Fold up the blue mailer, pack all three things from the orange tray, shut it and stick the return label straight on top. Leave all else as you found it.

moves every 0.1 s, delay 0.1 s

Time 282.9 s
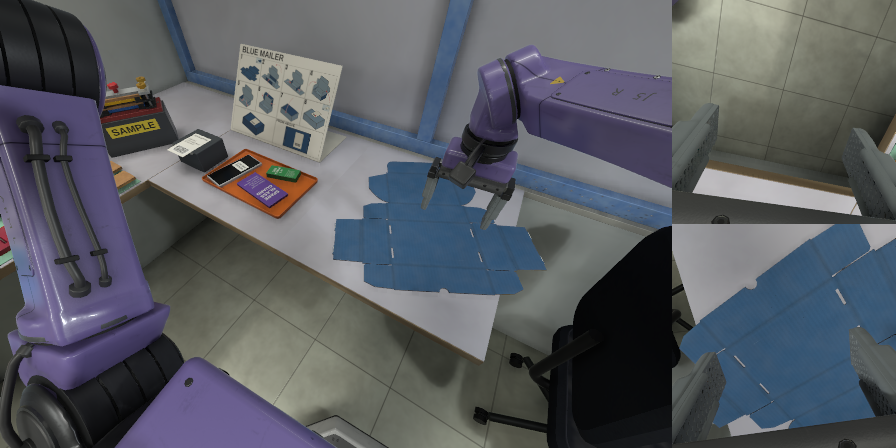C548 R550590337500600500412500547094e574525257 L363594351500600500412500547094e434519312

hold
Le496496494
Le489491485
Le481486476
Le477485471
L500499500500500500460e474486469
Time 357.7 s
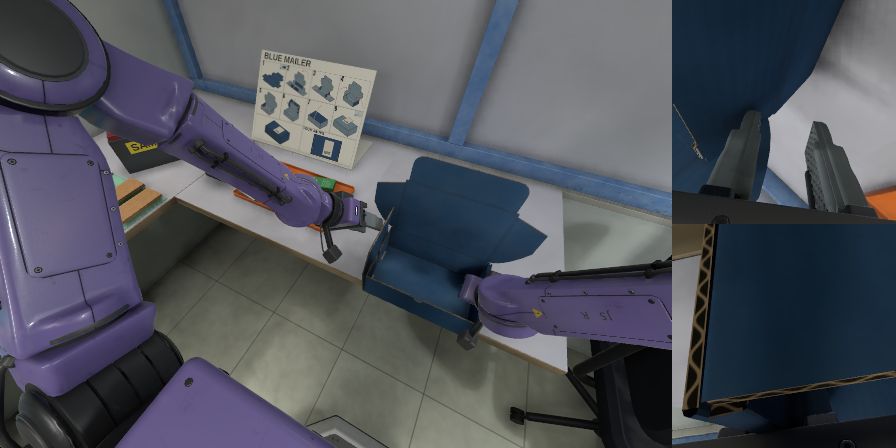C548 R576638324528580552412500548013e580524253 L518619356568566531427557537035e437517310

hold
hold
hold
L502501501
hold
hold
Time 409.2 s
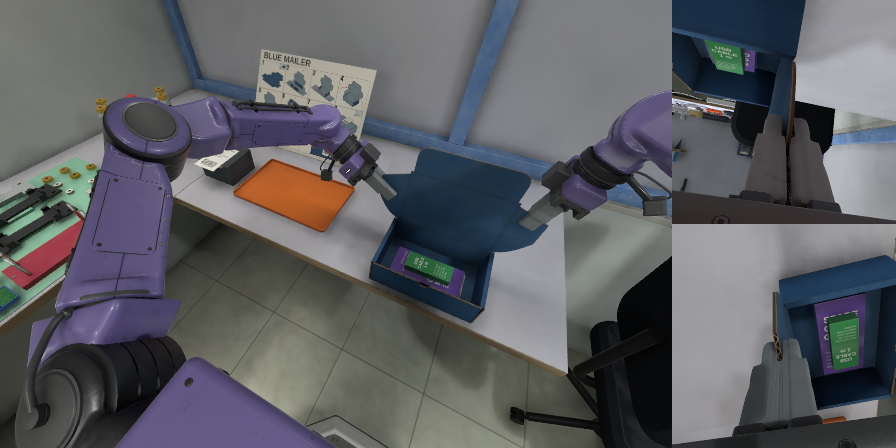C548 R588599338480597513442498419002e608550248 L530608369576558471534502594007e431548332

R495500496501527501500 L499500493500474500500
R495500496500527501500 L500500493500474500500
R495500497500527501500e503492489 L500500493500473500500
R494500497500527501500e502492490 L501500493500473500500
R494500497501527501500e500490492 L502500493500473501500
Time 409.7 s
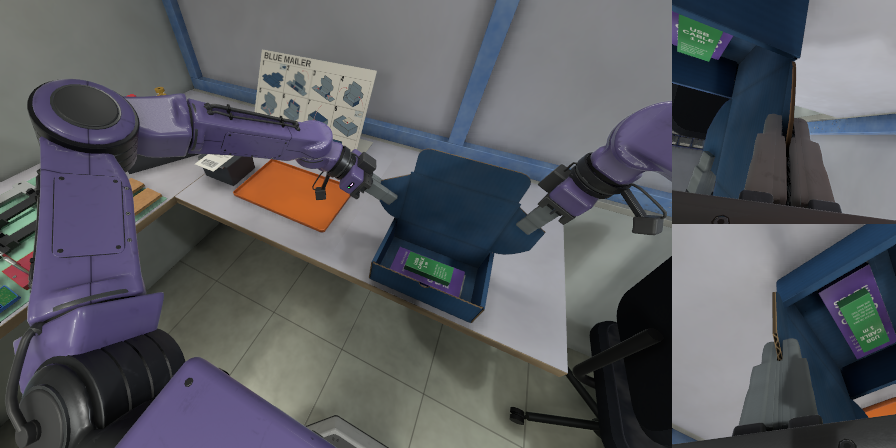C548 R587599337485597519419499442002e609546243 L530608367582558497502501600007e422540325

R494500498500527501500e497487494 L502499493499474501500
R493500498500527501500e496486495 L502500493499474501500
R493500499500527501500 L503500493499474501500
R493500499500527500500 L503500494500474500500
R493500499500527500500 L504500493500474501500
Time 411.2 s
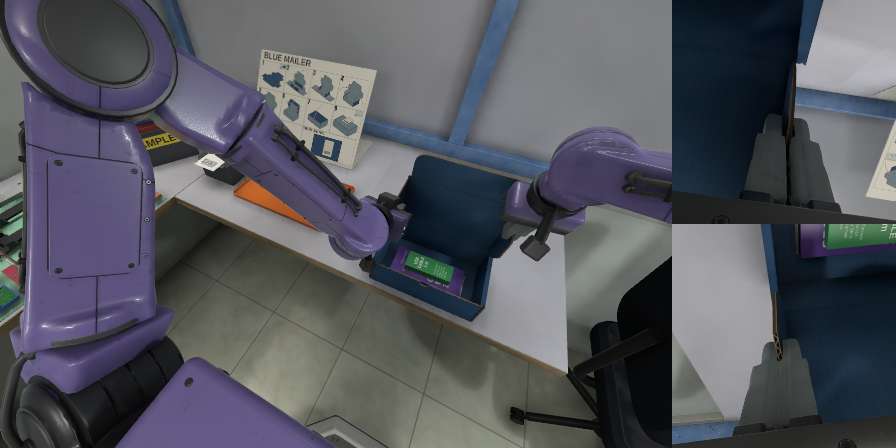C548 R578600333518591536411500545002e598526238 L532609359544543579413500549007e458518310

R490511483522509490500e487480485 L497510487519492488500
R491513483523504489500e487482488 L496511488521496488500
R492514484522500489500e486486493 L496511489521500490500
R493514486520498489500e486488498 L496510490519501491500e555528488
R495510490514498493500 L498507493513501494500e535522492
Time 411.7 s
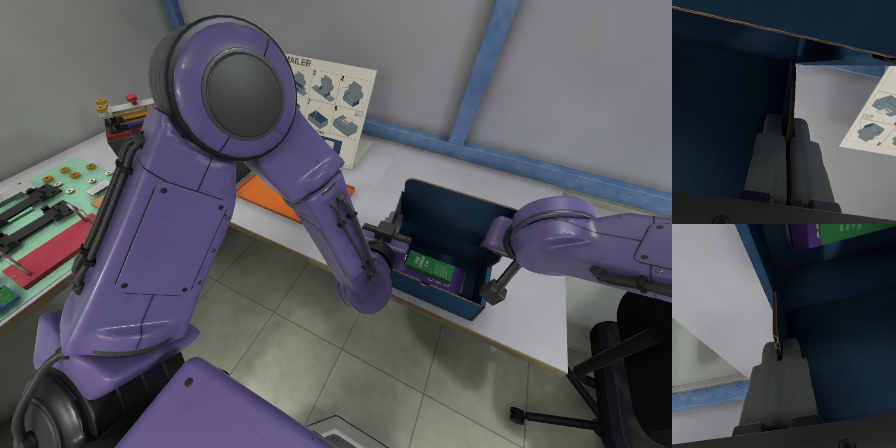C548 R574605327532576557414498551002e592519234 L530612355543515589410502543007e482526305

R496505495508499496500 Le518513497
hold
L500500499500501500500
R499500500
hold
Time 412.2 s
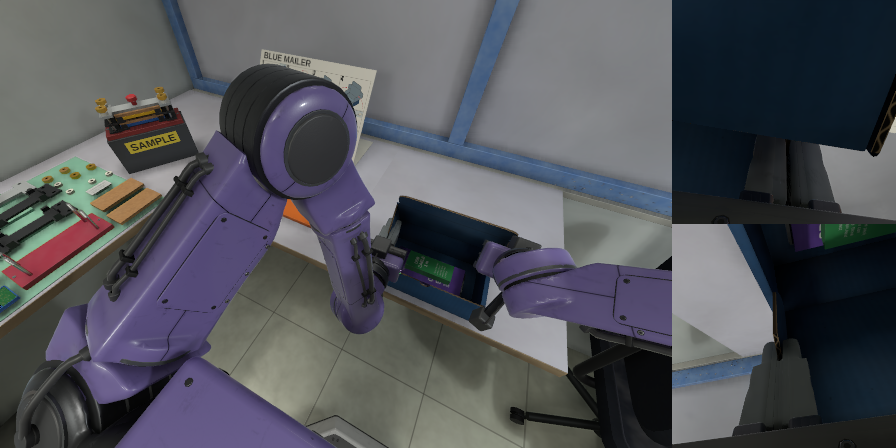C548 R573607325535568564413498550002e591518234 L530614353544505589410502544007e487529304

hold
R499502499502500498500 L500500499502501499500e501504503
R499504497505499496516 L499502498505501498500e507511504
R498505496506498496500 L499503497506502498500
Le506510503
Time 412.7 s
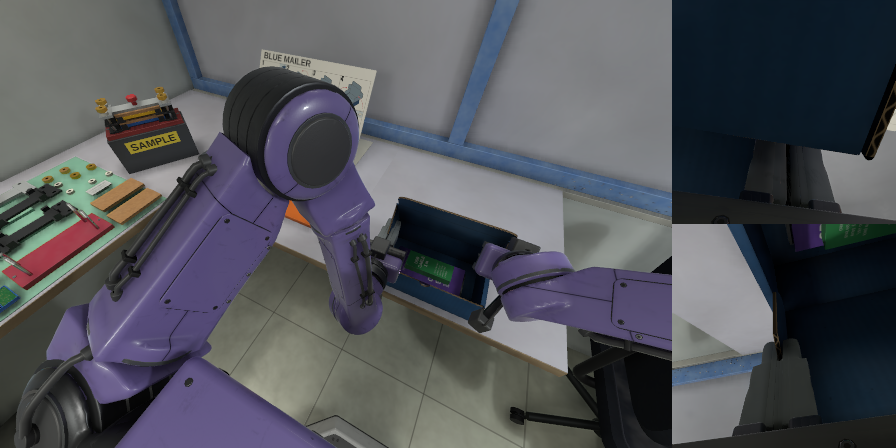C548 R573608324536565567413498549018e591518235 L529614353545500589411502545007e488532305

hold
R500500500501500499500 L500501499501500499500
hold
hold
R497492491499499500500
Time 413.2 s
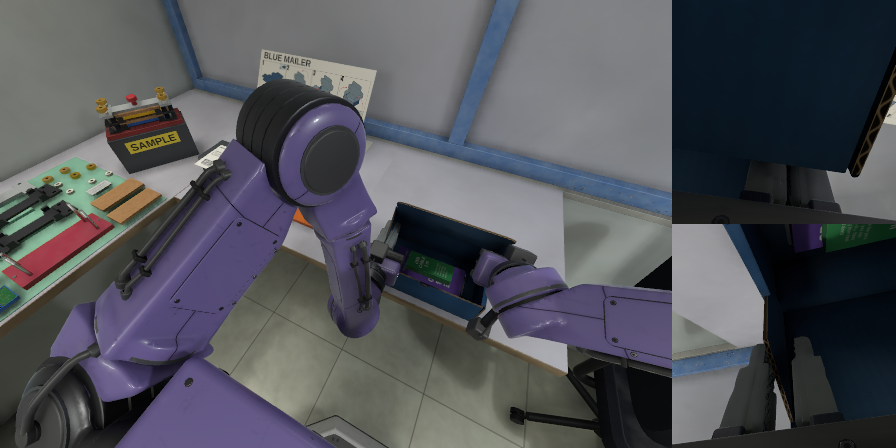C548 R573608324537563569412499548018e591519235 L529615353546499589411501546007e489533305

R493480477498498500504
R499474470496494499500
R511477472492488498505e525500447
R524483481489483497500e541518448
R530488491487480497509e548530453 L501500500500500500500
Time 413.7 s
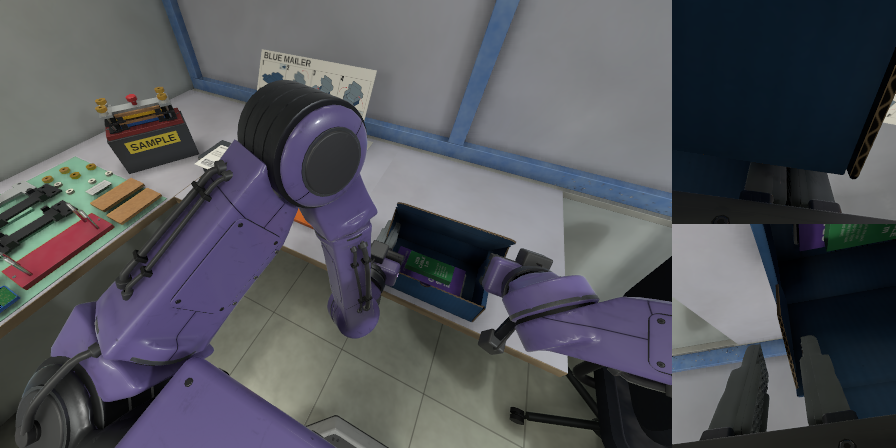C548 R573601316532566568409502541027e597517221 L529615353546498589411501546007e490533305

R527486501487480497500e540530465
R520483510487479497508
R514479517487479497500
R510477521487479497509
R510477522487479497500
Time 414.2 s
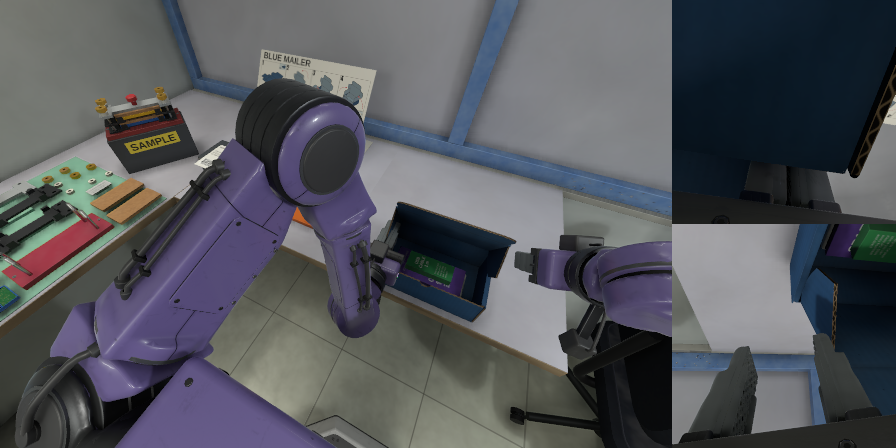C548 R582595318517577562402510514053e607526212 L529615353546499589411501546007e489533305

R509477522487479497507
R508478521487479497500
R506479521487480497503
R499482519488480497500
R490487517488480497500
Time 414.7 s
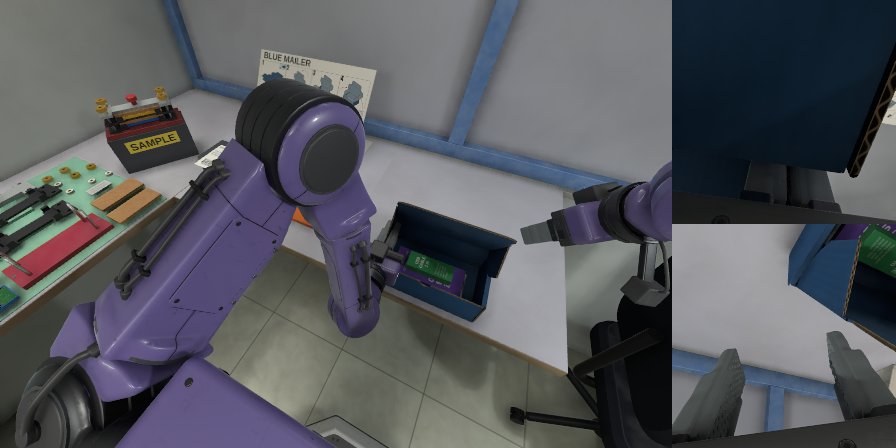C548 R586586326504587550402514484063e607528220 L529615353546499589411501546007e489533305

R482491515488480497500
R477494514488480497504
R475495514488481497500
R475495514488481498503e484503537
R475494514488481498500e482505538
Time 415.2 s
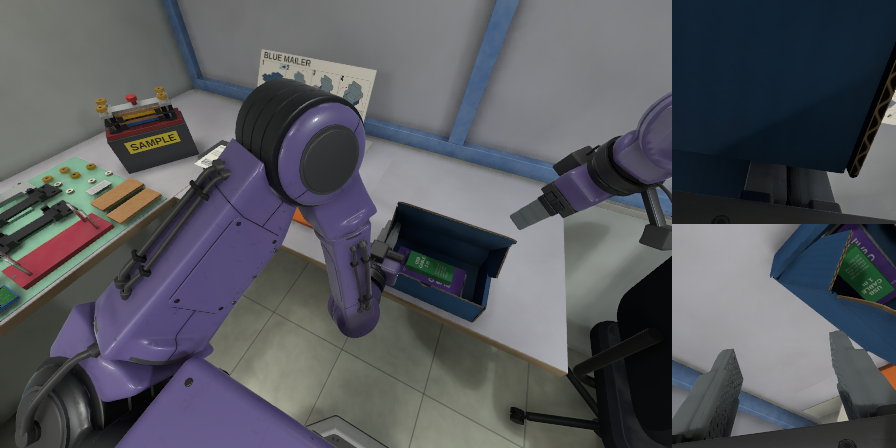C548 R579583332496594535411513457070e602528234 L529615353546499589411501546007e489533305

R476495513488481498500
R473496512488481497500
R470498511488481497500
R467500510488481497500
R465502509489482498500
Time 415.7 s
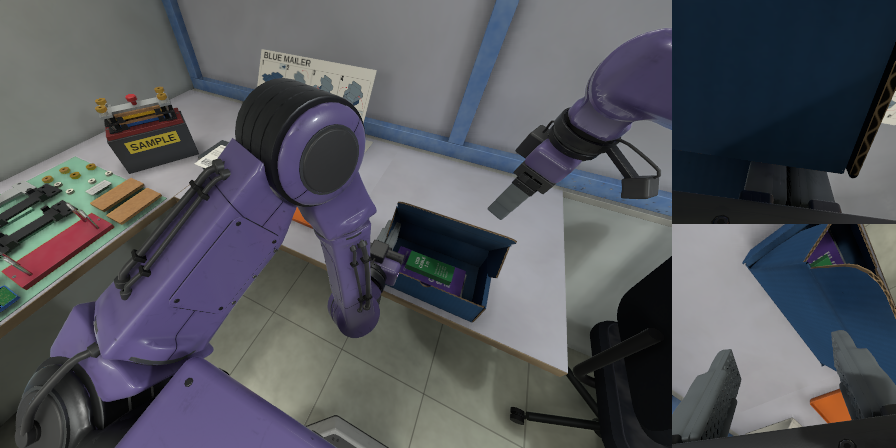C548 R568581337493598517425506434070e593530248 L529615353546499589411501546007e489533305

R464502508489482498500
R464502508489482498500
R465502508489482497500
R465503509489482497500
R471502507491486498500
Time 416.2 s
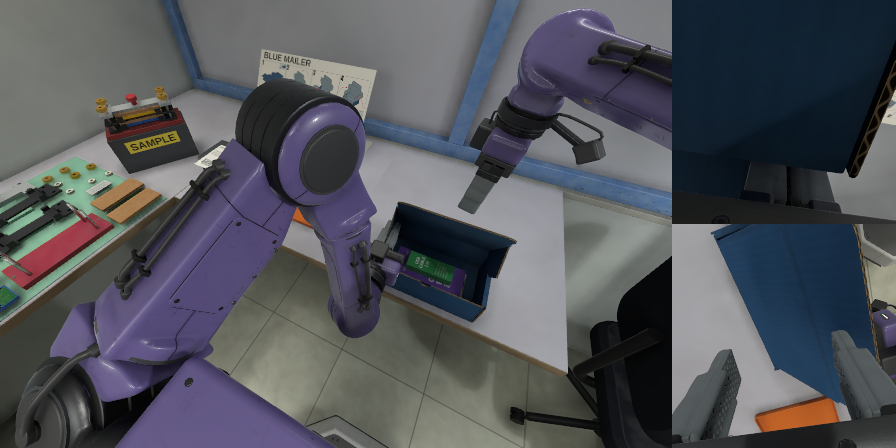C548 R555582341494600499444496417070e579534262 L529615353546499589411501546007e489533305

R482502504494491499500
hold
R498500500
hold
hold
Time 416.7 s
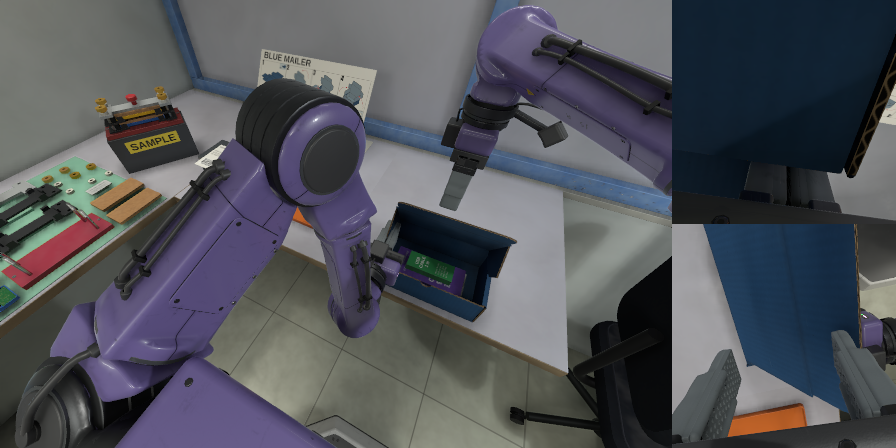C548 R549582342495600492453491412070e572536266 L529615353546499589411501546007e489533305

R496516490498500501500e512503498
R493532482495499502500
R491541478494499503500
R493539482493500503500
R496536490494500503500
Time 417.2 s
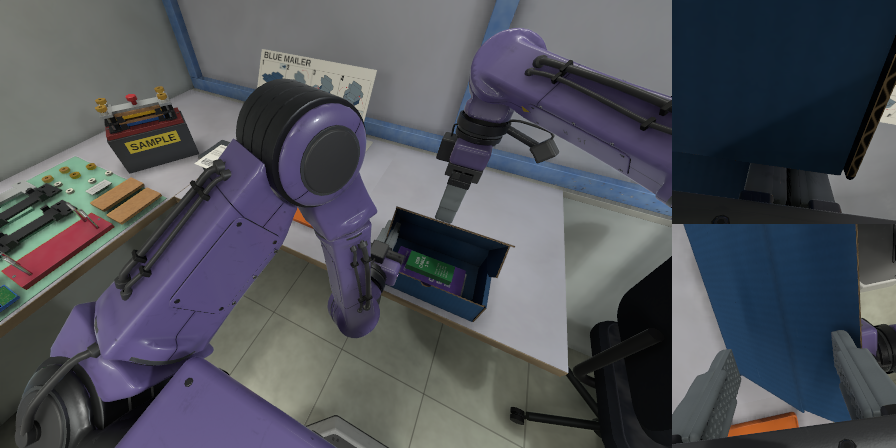C548 R546592337493599486454484413070e577538265 L529615353546498589411501546007e489533305

R500535498494500503500 L500499500
R503533504494500503500
R506532509493500503500
R508528513490500505500
R508524515487500506500
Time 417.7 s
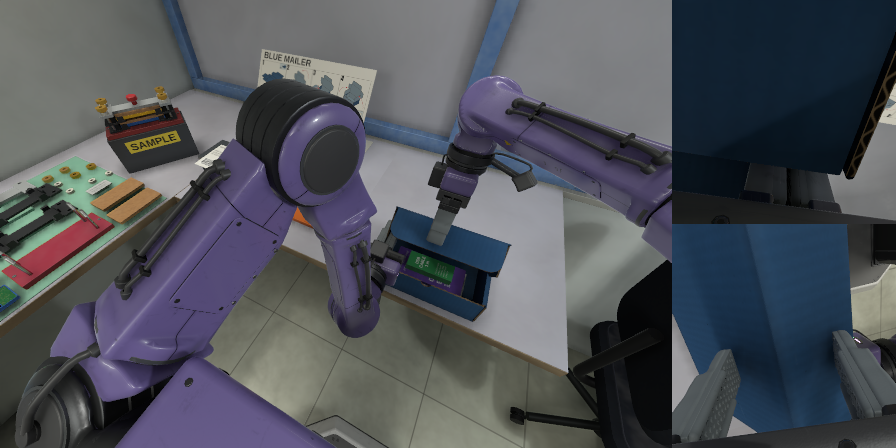C548 R547604338487596476455473415071e576546270 L529615353546499589411501546007e489533305

R507517512490500505500
hold
hold
hold
hold
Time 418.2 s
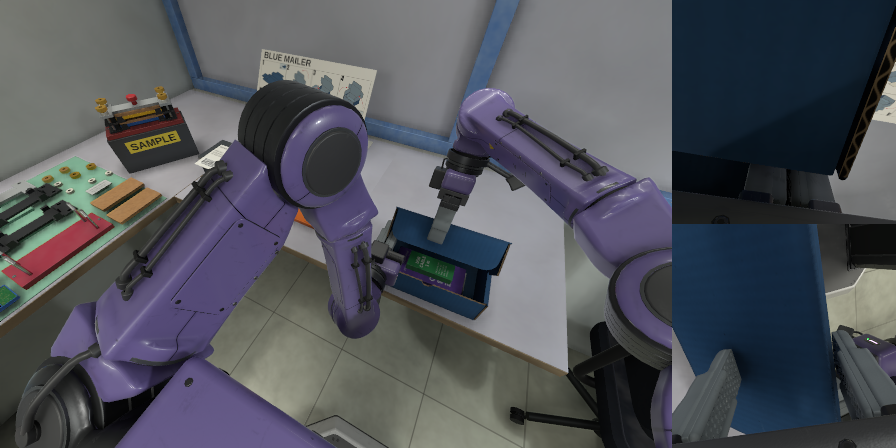C548 R548607340483593468457464418070e569555275 L529615353546498589411500546007e489533305

hold
L501499500500500499511
hold
hold
hold
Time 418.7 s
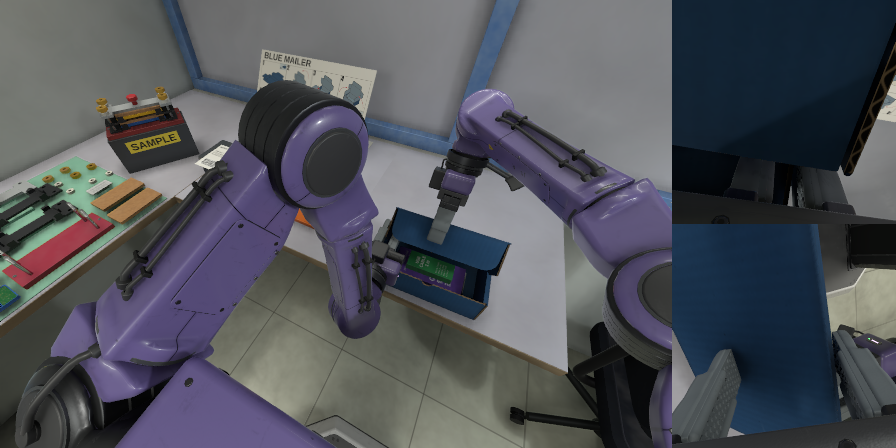C548 R548607341483593468457464417070e569555275 L530614353546498589411501546018e490533305

L496502494e499500502
L489504481e499502504
L481506468e499504506
L475506461e501506505
L467506471e497507510
L457506491e491506515
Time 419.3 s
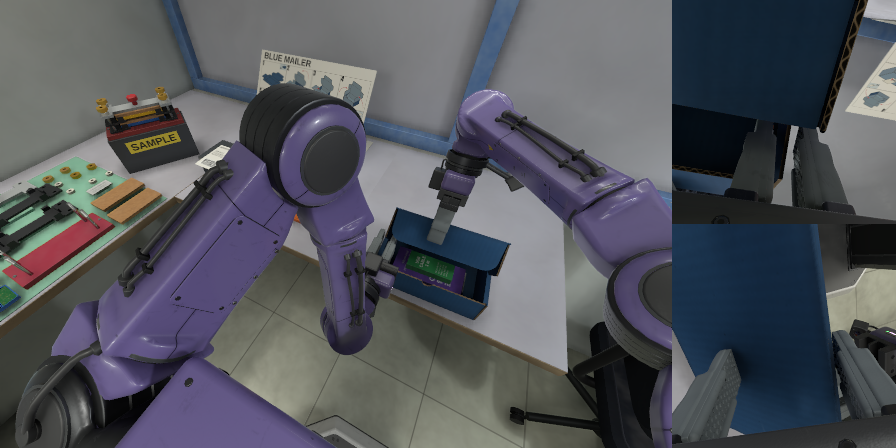C548 R548607341483593468457464417070e569555275 L522616342546498589411501546018e489535307

R500507499503500498500 L449506515500500500500e487504517
R498513495509498495500 L444506533e484503517
R497518493515497493500 L443505541501500504512e487502513
R496520492516497492500e533476480 L443504540504500511500e493503508
R497519494515498493500 L443503537507500517500e493504509
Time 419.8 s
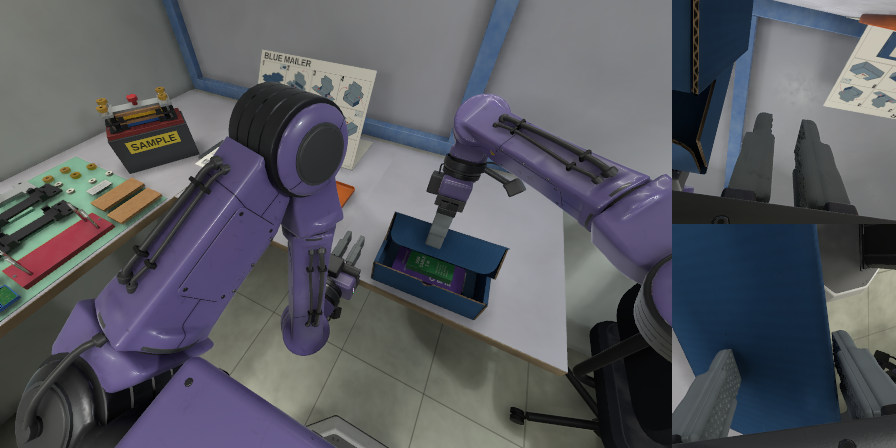C548 R547610339490597480456477413070e577548271 L501618352546498589411498546030e485536313

R498518496513499494500 L444502535509500521500e492506510
R499518497513499495500 L444502534510500522500e494510511
R499517497512499495500 L444502534510500523500e499515510
R499517497512499495500 L445502533510500523500e501519511
R499517497511499495500 L446502533510500522500e491517517
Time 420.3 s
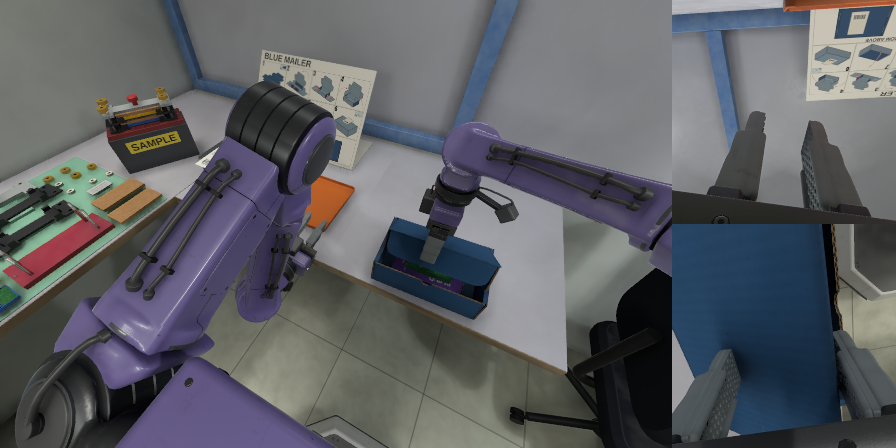C548 R546615337498600497455496411070e584542265 L481618364547499588416469545030e484540317

R499518496513499494500 L447502532510500522500e487518519
R498520494516499492500 L446502532510500521500e485520520
R496518490513499494500 L447502531510500522500e489524518
R494513486503499498500 L448501530509500521500e490526517
R494507485493499504522 L449501529509500521500e488526517
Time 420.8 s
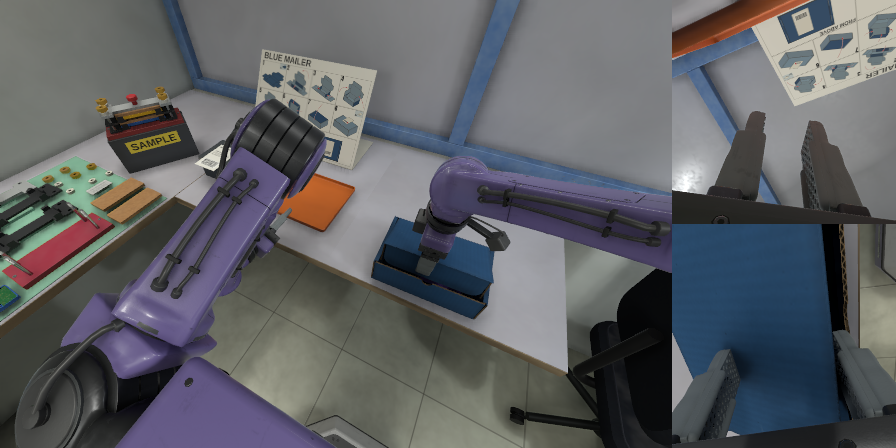C548 R545621334508598517457519412072e586537260 L458619377548501588432438539030e479549324

R494503488485500507500 L449501528509500521500e482526518
R496504492482500509500 L449501528510500520500e480526518
R497507495480500509500 L450501528509500520500
R498512496484500508500 L450501528509500520500
R499519497492500504500 L451501528509500520500
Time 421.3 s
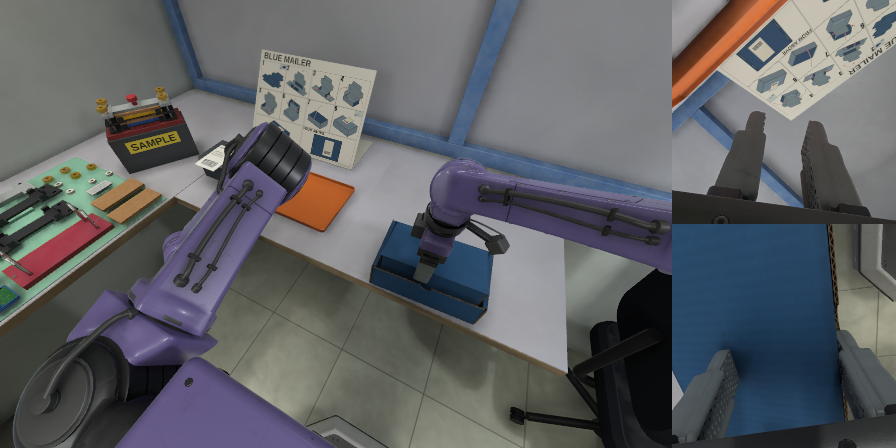C548 R544621331501600502456502410073e586541263 L441619387548503587450419531030e472559331

R500522499 L452502529509500519500
R501517502498500501500 L453503529509500519500
R501511501 L452503528509500519500
R501509501497500501500 L452505528508500519500
R501504501 L452507530508500518500
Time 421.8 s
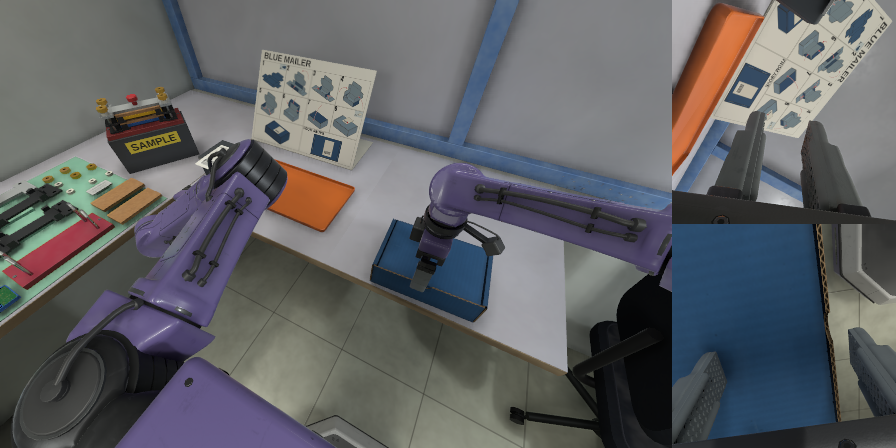C548 R543625331499600498456497410093e586543265 L422620399548505587474406520030e460569336

R501494501 L452508530508500518500
R501483501 L451508530508500517500
R501473501 L452508529508500517500
R500472500 L459505523507499514500
L473503513505499509500
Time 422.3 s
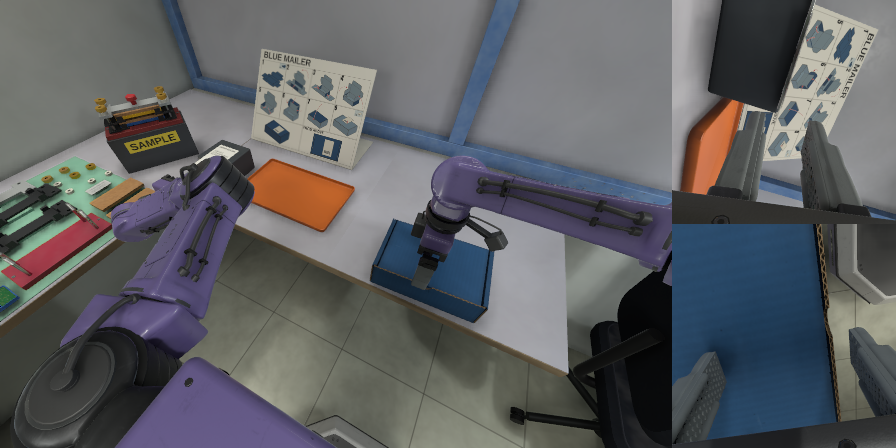C548 R543619330498600496456495410094e585541263 L401623410548507587499400508030e443577337

R500491499
hold
L501500501
hold
R502500500500500500460 L501500502
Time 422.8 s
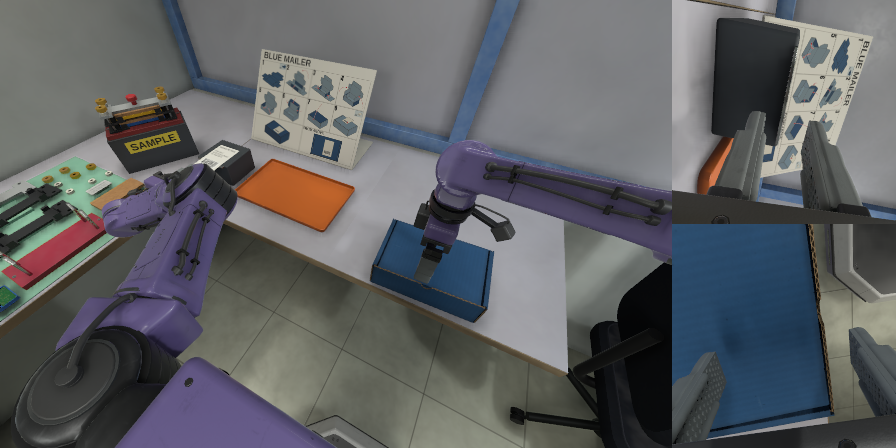C548 R543616330498600495456495410094e584540262 L398623412547507588503400506030e440578337

R512499500500500500460 L507500513
R524499501501500500460 L513500524
R534498502501500499473e519503490 L516500528
R538498502502500499500 L514499524500500500492
R539498502 L508499514
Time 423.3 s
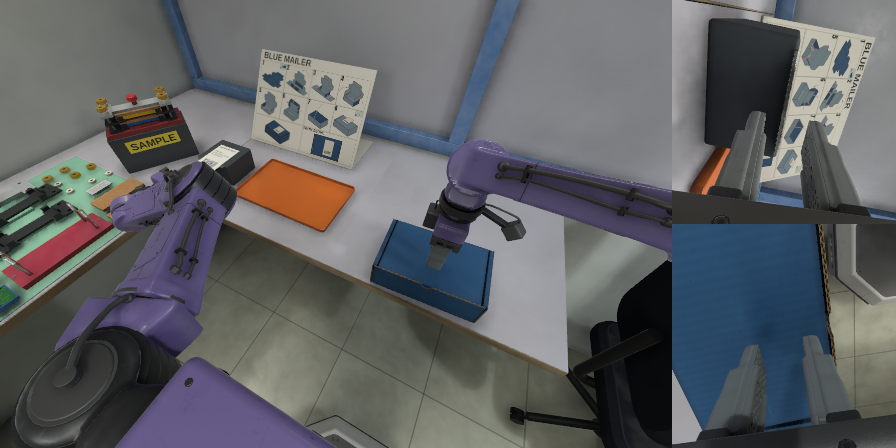C548 R550616331498600496456496410026e589540260 L401623418547507588503400506028e440577337

R539497502502500499500 L503499507500500500479
R539497502
R540497502502500499500
R540498503502500499500 L500497500
R538498503 L501491498
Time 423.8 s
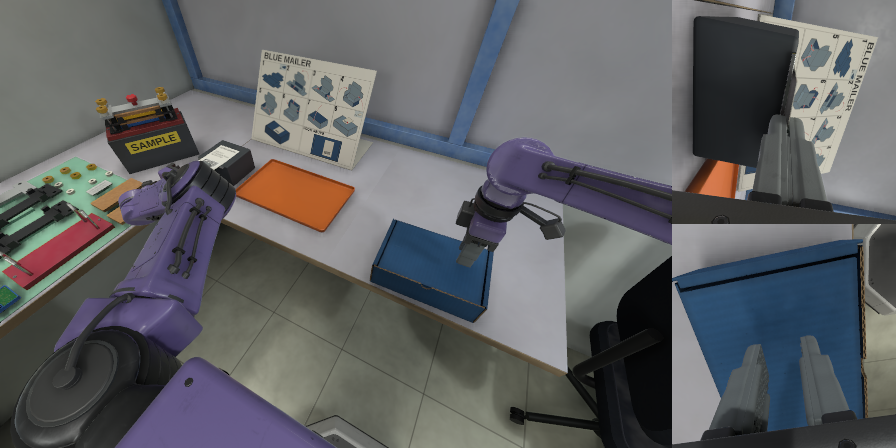C548 R566615332499600498456498410026e596541256 L403623421547507588503400506000e440577337

R527498502501500499500 L507477489
L516465478
R506499499 L532466468
L547477463500499500500e558471493
L558489462
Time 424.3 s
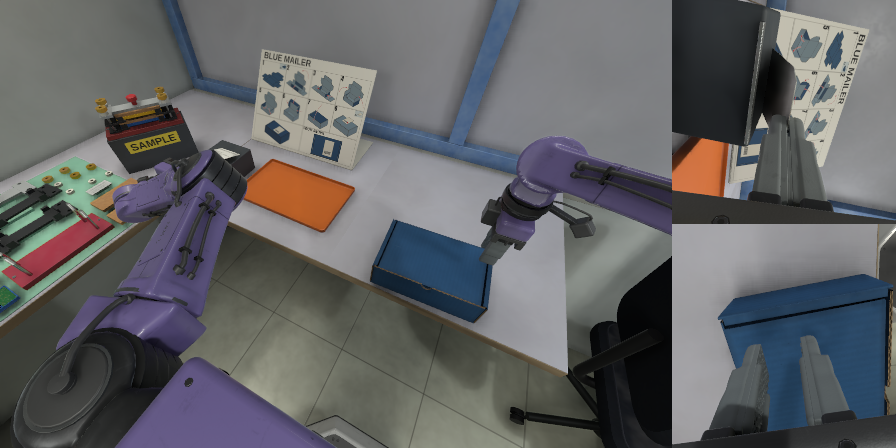C548 R574615332500600500456500410026e598542254 L410613413547507588503400507000e453569337

L563496462
L564498462
L564499461
L563499461501500500500
L562500462e549479470
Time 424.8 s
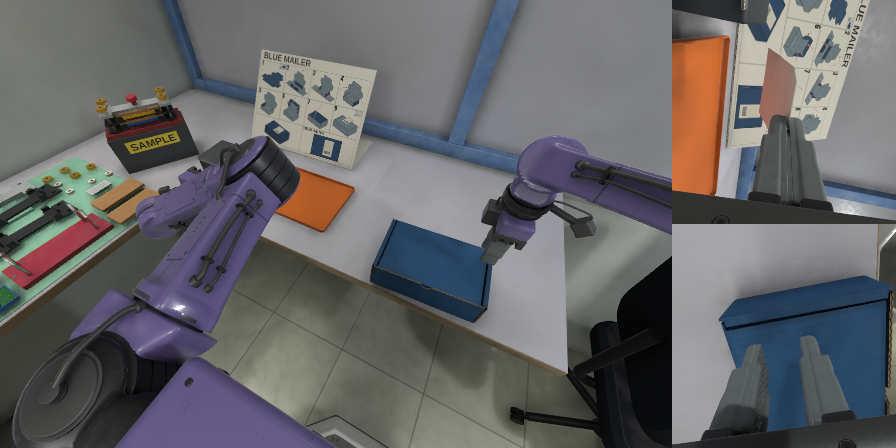C548 R574615332500600499456499410026e598542254 L434612398545507589503400507000e476561329

L561499463e536466470
L560500463e520454472
L560499463e505443473
L560500463e493440475
L560499464e485443477
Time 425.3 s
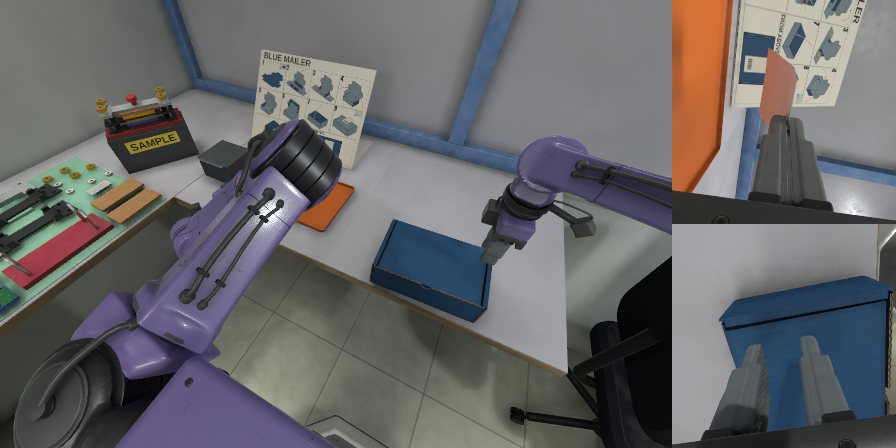C548 R574614332500600499456499410026e598542254 L455612385544506589503400506000e484544318

L560499465499501500500e482450478
L560499467e485459479
L561499469500500500500e494470478
L561499473e492476483
L562499475e490480488
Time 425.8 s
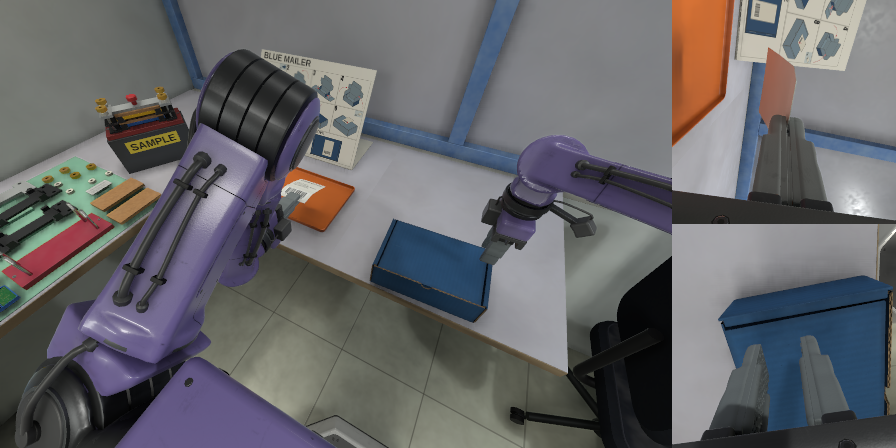C548 R574614332500600499456499410026e598542254 L480612371544507590503400506000e479528310

L560499476e493485490
L558499473e500490489
L554500469
L552499465
L549500460500500500500
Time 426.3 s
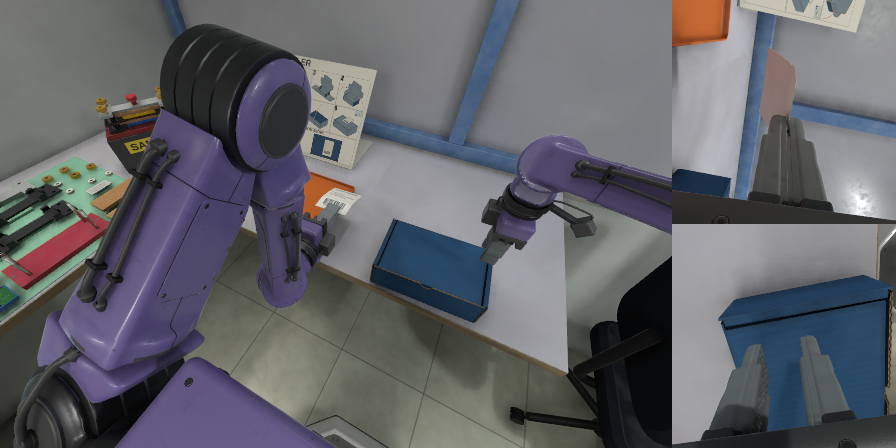C548 R574614332500600499456499410026e598542254 L500611361544507590503400506000e479524305

L547500457e510500492
L546500459e506503500
L546499463500500500500e505505502
L547500468499500500500
L548500470
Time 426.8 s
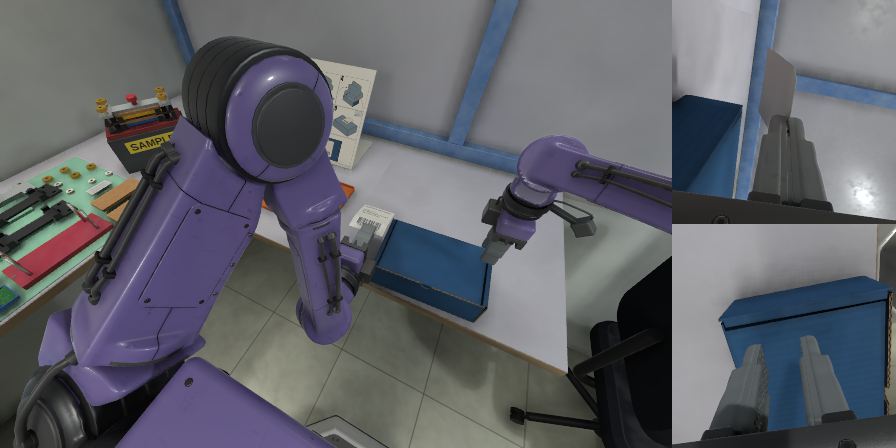C548 R574614332500600500456500410026e598542254 L519611346543507590503400506000e483525303

L549501470499500501500
L548501471499500501500
L547502471498500501500e517511494
L546502472e516512496
L546502473498501501500e514516502
